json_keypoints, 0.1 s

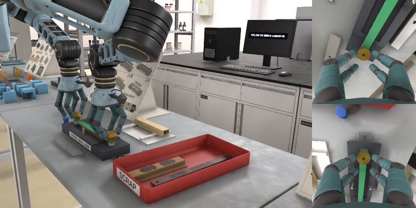R 351 -106 920, 0 0 -100, -100 -8 0, 32, tips 18 -24 131, 19 24 131, -19 22 131, -19 -22 131. L 344 136 919, 0 0 -100, -89 -46 0, 32, tips 19 24 130, 19 -24 131, -19 -21 130, -19 21 130. Base. Camera -53 -843 1232, 60 75 -27, 78 -62 0
{"right": {"points": [350.2, -105.9, 1039.7, 376.3, -103.7, 919.7, 324.7, -107.6, 919.6], "thumb": [18.2, -24.0, 131.1], "index": [18.6, 24.0, 131.1], "middle": [-18.6, 21.7, 130.6], "ring": [-18.6, -21.7, 130.5]}, "left": {"points": [344.6, 135.7, 1038.8, 321.4, 124.3, 918.8, 367.6, 147.9, 918.8], "thumb": [18.6, 24.0, 130.4], "index": [18.6, -24.1, 130.7], "middle": [-18.6, -21.0, 129.8], "ring": [-18.6, 21.0, 130.1]}, "base": [0.0, 0.0, 0.000]}

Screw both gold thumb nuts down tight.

{"right": {"points": [338.9, -111.5, 1039.6, 356.4, -92.0, 919.6, 321.2, -130.3, 919.6], "thumb": [18.3, -24.0, 131.3], "index": [18.6, 24.1, 131.0], "middle": [-18.6, 24.1, 131.1], "ring": [-18.6, -24.1, 131.0]}, "left": {"points": [336.2, 125.8, 1039.0, 326.8, 101.5, 919.0, 344.7, 150.7, 919.0], "thumb": [18.8, 24.3, 130.4], "index": [18.6, -23.8, 130.7], "middle": [-18.6, -23.7, 130.5], "ring": [-18.6, 23.6, 130.8]}, "base": [0.1, 0.1, 0.000]}
